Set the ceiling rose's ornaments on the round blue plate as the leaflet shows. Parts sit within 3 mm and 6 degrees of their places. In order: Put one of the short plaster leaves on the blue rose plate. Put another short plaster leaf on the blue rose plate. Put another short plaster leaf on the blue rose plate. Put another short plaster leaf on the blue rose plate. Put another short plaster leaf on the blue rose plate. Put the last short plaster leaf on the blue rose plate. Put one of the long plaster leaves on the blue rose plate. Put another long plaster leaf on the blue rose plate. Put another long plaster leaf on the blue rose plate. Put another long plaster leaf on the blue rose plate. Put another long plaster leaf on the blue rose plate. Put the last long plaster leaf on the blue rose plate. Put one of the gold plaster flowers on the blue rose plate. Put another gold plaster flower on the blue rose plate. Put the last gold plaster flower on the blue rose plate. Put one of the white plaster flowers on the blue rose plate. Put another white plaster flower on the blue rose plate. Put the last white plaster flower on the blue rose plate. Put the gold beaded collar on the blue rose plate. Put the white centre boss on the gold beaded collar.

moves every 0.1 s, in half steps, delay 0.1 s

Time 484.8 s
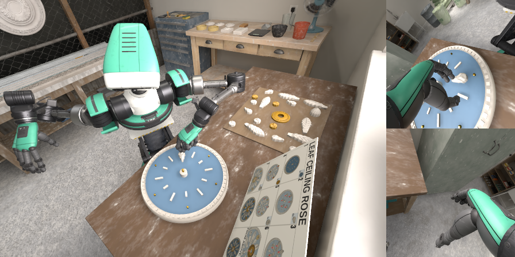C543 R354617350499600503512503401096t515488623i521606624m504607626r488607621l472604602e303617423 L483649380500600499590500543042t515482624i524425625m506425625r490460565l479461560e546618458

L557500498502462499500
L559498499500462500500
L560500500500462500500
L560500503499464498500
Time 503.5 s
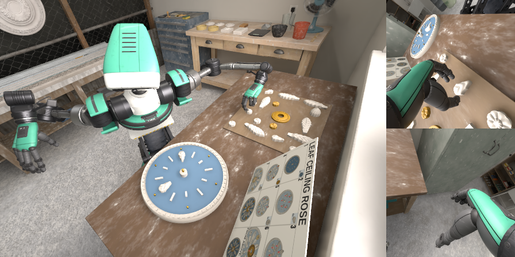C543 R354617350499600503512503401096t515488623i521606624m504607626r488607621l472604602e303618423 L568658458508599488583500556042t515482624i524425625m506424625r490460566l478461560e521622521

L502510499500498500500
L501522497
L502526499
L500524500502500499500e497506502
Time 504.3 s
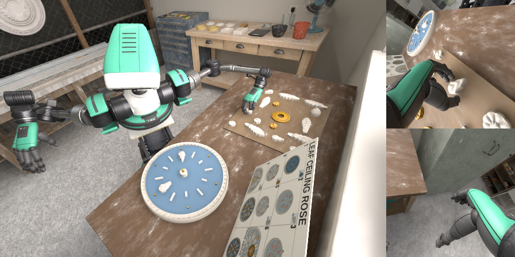C543 R354617350499600503512503401096t515488623i521606624m504607626r488607621l472604602e303618423 L569665457508599489582499557042t515482624i524425625m506424625r490460566l478461560e521623521

hold
Lt500495500i500506500m500505500
Lt500489500i500511500m500510500
Lt500489500i500508500m500511500
Lt501494499i499503499m500502499l501500499
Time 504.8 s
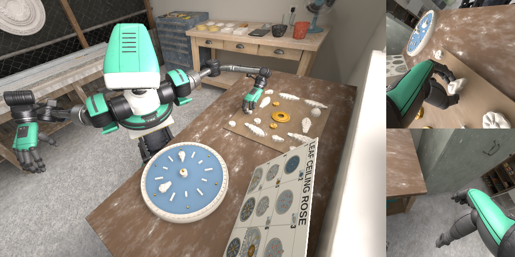C543 R354617350499600503512503401096t515488623i521606624m504607626r488607621l472604602e303618423 L569665457509599489582499557028t515476625i524433626m506432625r490460566l478461560e521623521

Lt502484496i499506498m500505498r500499498l501499498
Lt503474491i498512496m500510495r500500497l501500497
Lt502475491i498513496m500511495r500500497l501500497
Lt502474491i498516495m500514495r500500497
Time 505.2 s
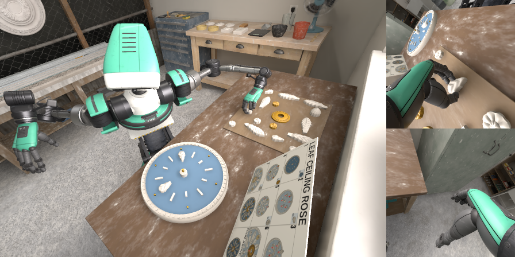C543 R354617350499600503512503401096t515488623i521606624m504607626r488607621l472604602e303618423 L569665457508599489582499557026t516473624i524432625m506431625r490460563l479461557e521623521

Lr500500497l500500497
Lr500500497
Li498515496r500500497l500500498
L500492500r500499497l500499498
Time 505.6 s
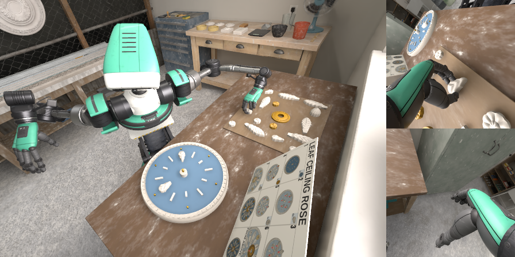C543 R354617350499600503512503401096t515488623i521606624m504607626r488607621l472604602e303618423 L569665457508599489582499557026t515473624i524433625m506432625r490460559l479461554e521623521

L500476500
L496456493
L487438480r499499499l500499499
L473436460500504500500
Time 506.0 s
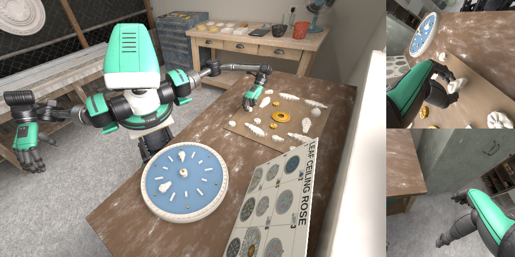C543 R354617350499600503512503401096t515488623i521606624m504607626r488607621l472604602e303618423 L568658456509599489582499557026t515473624i524433625m506432625r490459557l479460552e521623520

L456452438500508500500
L446472423500508500500r500499499l500499499
L441488416498508501500
L439498413498508501500
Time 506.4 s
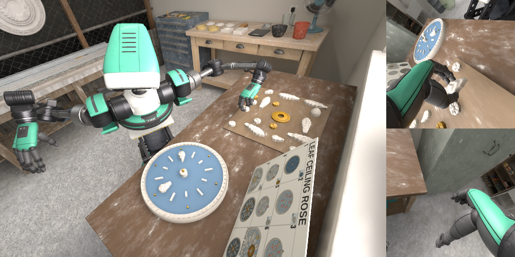C543 R354617350499600503512503401096t515488623i521606624m504607626r488607621l472604602e303618423 L557649440508599488586499552026t515473624i524433625m506432625r490458556l478458551e526621516

L441502412500510500500
L439500413498510501500e532502462
L439500413498508501500
L440500415498508501500
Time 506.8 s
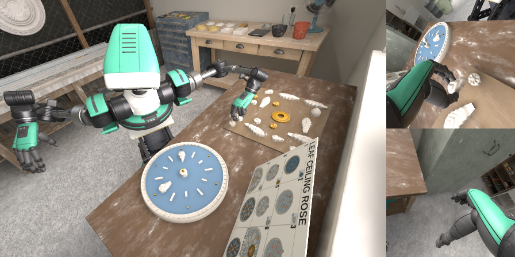C543 R354617350499600503512503401096t515488623i521606624m504607626r488607621l472604602e303618423 L545649424507599488589499546026t515473624i524433625m506432625r490458556l478458551e531621511

L440500415498510501500
L439500413498508501500
L441500412498508501500
L441500412497510499500
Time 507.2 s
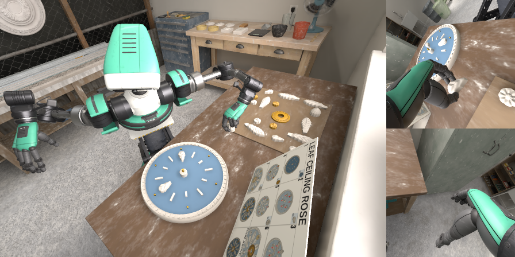C543 R354617350499600502512503401096t515488623i521606624m504607626r488607621l472604602e303618423 L531649403506599488592500540026t515473624i524433625m506432625r490458556l478458551e541620494

L439500413497510499500
L439500413499508498500e523490417
L440500415500508500500
L442498414498508501500
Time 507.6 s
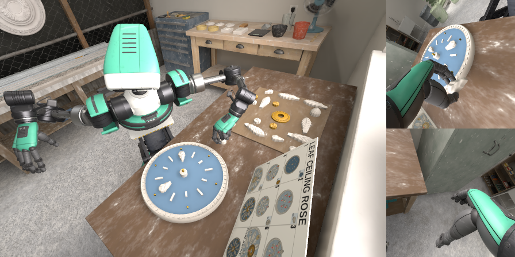C543 R354617350499600502512503401096t515488623i521606624m504607626r488607621l472604602e303618423 L520649386506599487594499534026t515473624i524433625m506432625r490458556l478458551e545619480

L441502412498508501500
L441500412497508499500
L439500413497510499500e490490403
L439500413497510499500
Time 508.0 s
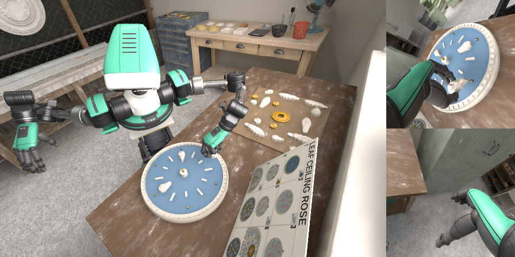C543 R354617350499600503512503401096t515488623i521606624m504607626r488607621l472604602e303618423 L507649367505599487596499528026t515473624i524433625m506432625r490458556l478458551e546617459

L441498412497508499500
L442500414498508501500
L442500414500508500500e458492405
L442502414499508498500e450490408
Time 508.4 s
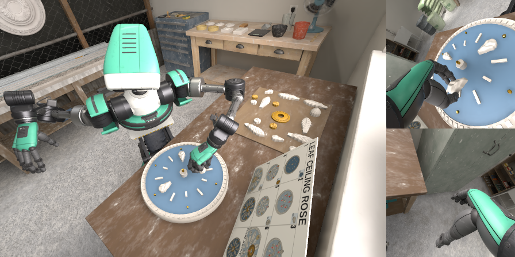C543 R354617350499600503512503401096t515488623i521606624m504607626r488607621l472604602e303618423 L494649349503599487598500521026t515473624i524433625m506432625r490458556l478458551e541616438

L443504415497508499500e446494416
L451512427497508499500
L463518445497506499500
L477522462
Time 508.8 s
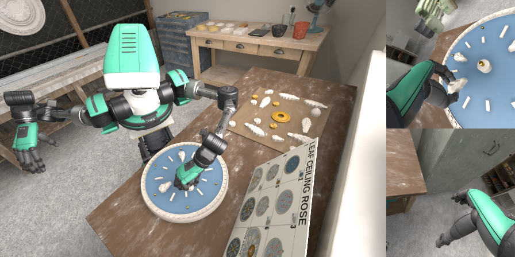C543 R354617350499600503512503401096t515488623i521606624m504607626r488607621l472604602e303618423 L482651331503599486599499515026t515473624i524433625m506432625r490458556l478458551e528615416

L488524479
L494518492500502500500
L499510498
hold
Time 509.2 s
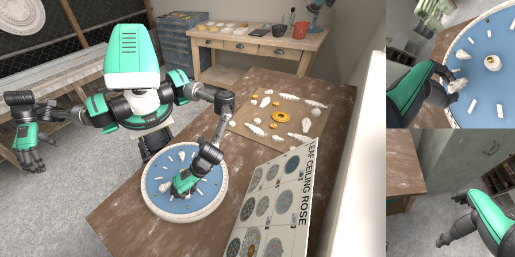C543 R354617350499600503512503401096t515488623i521606624m504607626r488607621l472604602e303618423 L480655328502599486599499514026t515473624i524433625m506432625r490458556l478458551e525617414

hold
L500498500
L500502500497498499500
L496510501
L495516503500498500500
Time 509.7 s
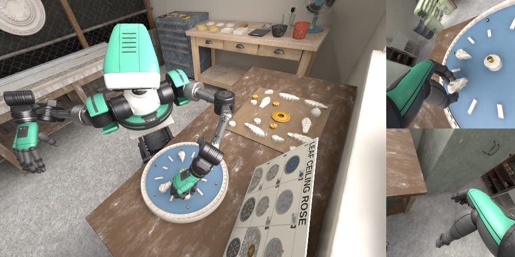C543 R354617350499600503512503401096t515488623i521606624m504607626r488607621l472604602e303618423 L480656328503599485599499515026t515473624i524433625m506432625r490458556l478458551e526618414

L497516502
L500514500
L500512500
L500510500
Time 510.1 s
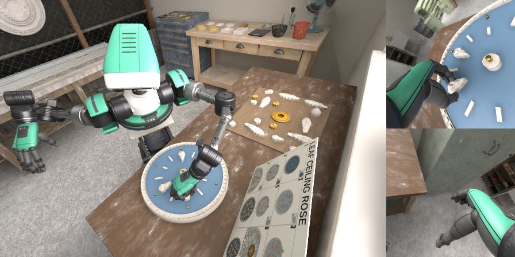C543 R354617350499600503512503401096t515488623i521606624m504607626r488607621l472604602e303618423 L479659328503599486599499515026t515473624i524433625m506432625r490458556l478458551e526619414

L500510500
L500508500
hold
hold
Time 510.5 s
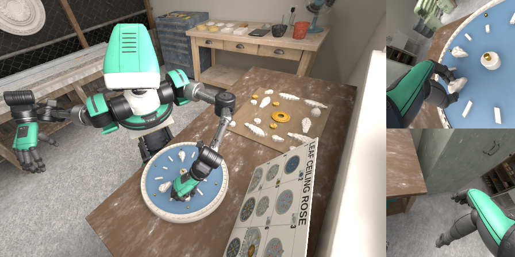C543 R354617350499600503512503401096t515488623i521606624m504607626r488607621l472604602e303618423 L479661328503599486599499515026t515473624i524433625m507432625r490458556l478458551e526620414

Lt502480494i499511497m499510497r500499500
Lt500493498i500504499m500503499
Lt500501500i500499500m500499500r500501500
Lt500501500i499499500r500501500
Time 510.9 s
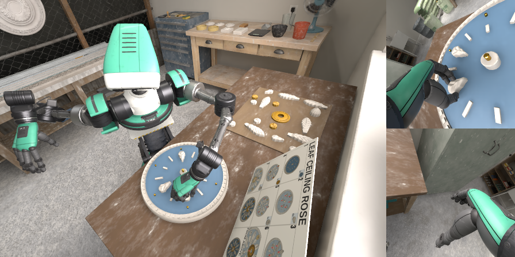C543 R354617350499600503512503401096t515488623i521606624m504607626r488607621l472604602e303618423 L479661328503599486599499515028t515475624i525432626m506431625r490458556l478458551e526620414

Lt500501500i499498500m500498500
Lt500502500i500498500m500498500
Lt500505500i500495500m500496500r500500501l500501501
Lt500504500i500496500r500502503
Lm500499500r500501506l501502505
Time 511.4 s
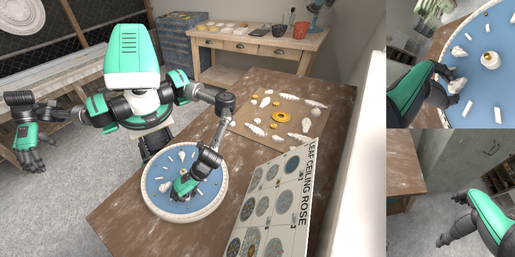C543 R354617350499600503512503401096t515488623i521606624m504607626r488607621l472604602e303618423 L479661328503599485599499515036t515479624i524428626m506427625r490458557l478459551e526620414

Lr500501504l501501504
L500496500r500500503
L500482500r500500502l501501503e500486500
L502466503t500502500i500498500m500498500r500500502e502478503
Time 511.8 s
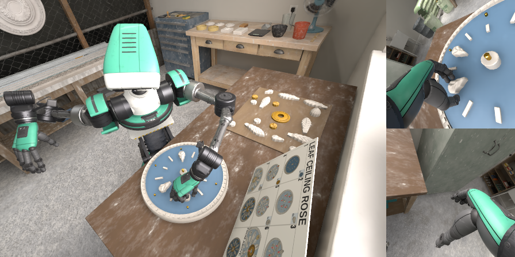C543 R354617350499600503512503401096t515488623i521606624m504607626r488607621l472604602e303618423 L479661328503599486599499515038t515480624i524426626m506427625r490460562l479460556e526620414

L515450522500494500500r500500502l500501502e518476519
L530444540500490500500i500499500m500498500r500500502l500500502e535476541
L549458561500484500500r500500502e552482571
L561480577500480500500e560494590
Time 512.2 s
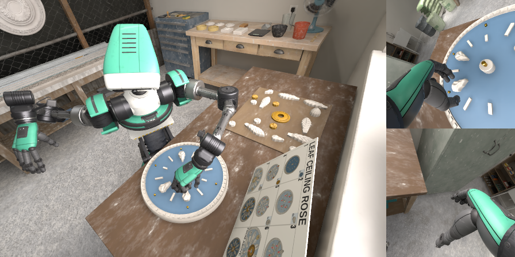C543 R354617350499600503512503401096t515488623i521606624m504607626r488607621l472604602e303618423 L485650336504599485598499522042t515482624i524425626m507425625r490460565l479461559e533614423

L567492585501478502500e558500601
L566498588503478501500e550504606
L565500586503478501500e539506604
L565500586502478499500e529506608
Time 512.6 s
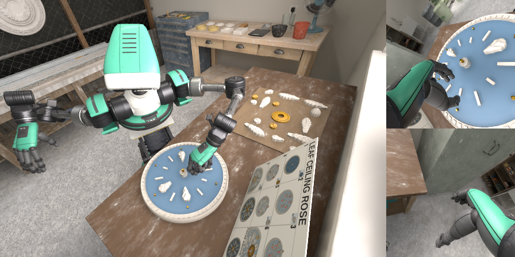C543 R354617350499600503512503401096t515488623i521606624m504607626r488607621l472604602e303618423 L499649354506599486593500538042t515482624i524425626m507425625r490460566l479461559e544615445

L566502588502478499500e520506609
L566500588501478502500e512508610
L568502587501480502500e503510611
L568500587503478501500
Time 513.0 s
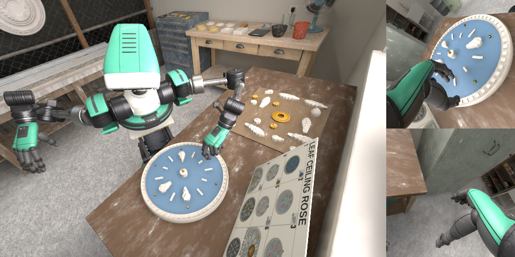C543 R354617350499600503512503401096t515488623i521606624m504607626r488607621l472604602e303618423 L511649371507599487586500551042t515482624i524425626m507425625r490460566l479461559e546616464

L567500585502478499500
L565500586502478499500
L566500588503478501500
L568500587503478501500
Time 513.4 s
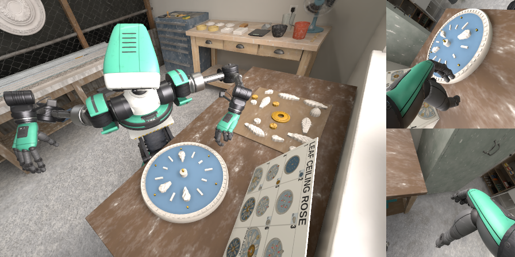C543 R354617350499600503512503401096t515488623i521606624m504607626r488607621l472604602e303618423 L525649390510599488577500564042t515482624i524425626m507425625r490460566l479461559e543618487

L567500585502480499500
L565498586500480500500e458514577
L565500586501478502500e455516569
L567500585502478499500e455512559
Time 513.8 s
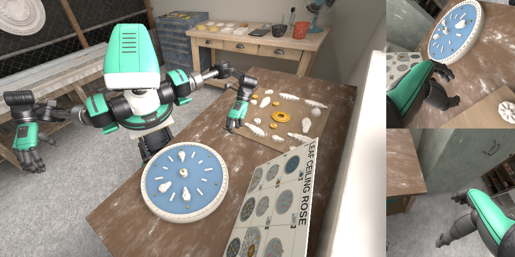C543 R354617350499600503512503401096t515488623i521606624m504607626r488607621l472604602e303618423 L541649411511599490564501577042t515482624i524425626m507425625r490460566l479461559e532622509

L567500585502478499500e457512551
L565498586502478499500
L565498586500478500500
L565502586503478501500
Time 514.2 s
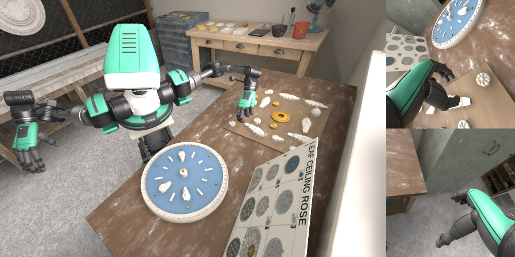C543 R354617350499600503512503401096t515488623i521606624m504607626r488607621l472604602e303618423 L556650430513599492550501586042t515482624i524425626m507425625r490460566l479461559e522624520

L567500585503478501500
L566500583502478499500e475508520
L564500585500478500500e476508518
L565500586500478500500e485508510
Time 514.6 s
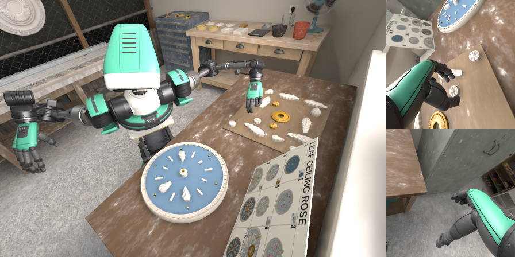C543 R354617350499600503512503401096t515488623i521606624m504607626r488607621l472604602e303618423 L570650448513599494535501594042t515482624i524425626m507425625r490460566l479461559e516626524

L565498586502478499500e488500508
L564500585502478499500e493498504
L566498583502478499500e497496502
L565500586502478499500
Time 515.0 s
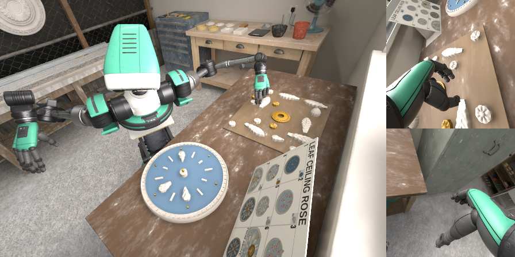C543 R354617350499600503512503401096t515488623i521606624m504607626r488607621l472604602e303618423 L584650467514599496519501598042t515482624i524425626m507425625r490460566l479461559e514625526

L565500586502478499500
L566498583502478499500
L566500583502478499500
L567500582502478499500
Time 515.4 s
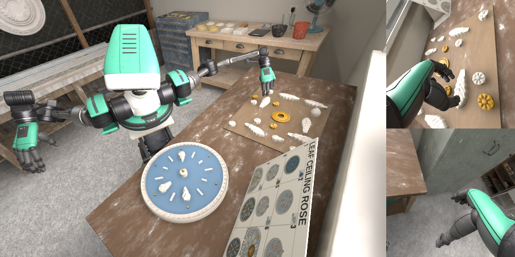C543 R354617350499600503512503401096t515488623i521606624m504607626r488607621l472604602e303618423 L596650483514599499505501600042t515482624i524425626m507425625r490460566l479461559e516624524

L566502583502480499500
L562506578502480499500
L551518562502482499500
L537524545502488499500
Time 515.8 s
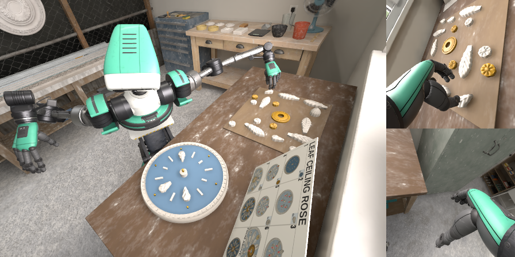C543 R354617350499600503512503401096t515488623i521606624m504607626r488607621l472604602e303618423 L610652502513599500488501599042t515482624i524425626m507425625r490460566l479461559e525621517

L523526528502494499500
L513524513502496499500
L505514504
hold
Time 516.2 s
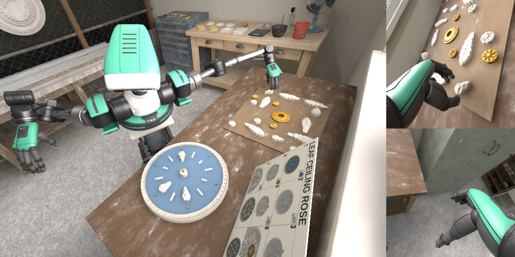C543 R354617350499600503512503401096t515488623i521606624m504607626r488607621l472604602e303618423 L614657507513599501485501599042t515482624i524425626m507425625r490460566l479461559e528621514

L500500500
hold
L502502499
L502512496502502499500
L504524495502504499500
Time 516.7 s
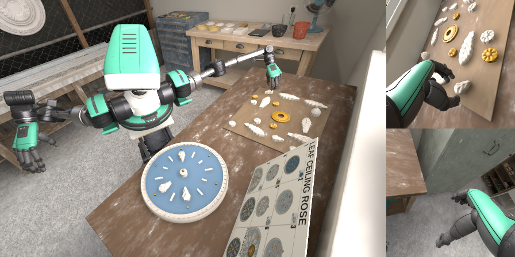C543 R354617350499600503512503401096t515488623i521606624m504607626r488607621l472604602e303618423 L614657507514599502485500599042t515482624i524425626m507425625r490460566l479461559e528621514

L505530497500504500500
L503528498
L500522500
L498516501
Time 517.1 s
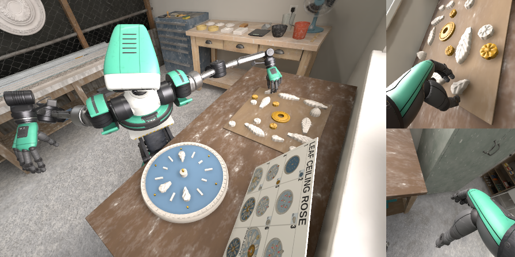C543 R354617350499600503512503401096t515488623i521606624m504607626r488607621l472604602e303618423 L615663506514599502487500599042t515482624i524425626m507425625r490460566l479461559e528623513

hold
hold
hold
Lt500495500i500506500m500505500
Lt500489500i500512500m500511500
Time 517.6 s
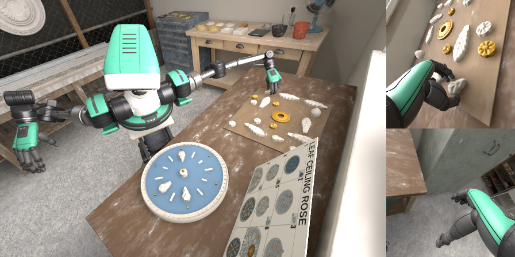C543 R354617350499600503512503401096t515488623i521606624m504607626r488607621l472604602e303618423 L615665506514599502487500599042t515482624i524425626m507425625r490460566l479461559e528623514

Lt500492500i500505500m500508500
Lt500493499i499504499m500503499
Lt501484496i499507498m499506497r500500497l500499498
Lt502474491i498512496m499511495l501500497
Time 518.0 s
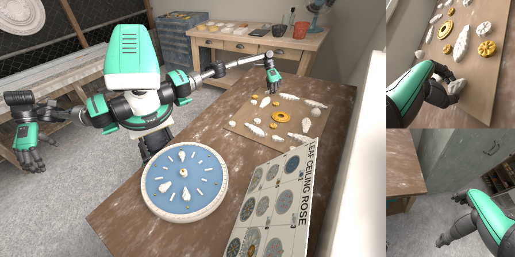C543 R354617350499600503512503401096t515488623i521606624m504607626r488607621l472604602e303618423 L615665506514599502487500599028t515475624i524432625m507431625r490460566l479461559e528623514

Lt502474491i498513496m499512495r500500497l501500497
Lt503474491i498515496m500514495r500500497l501500497
Lr500500497
Lt502474491r500500497l500500498
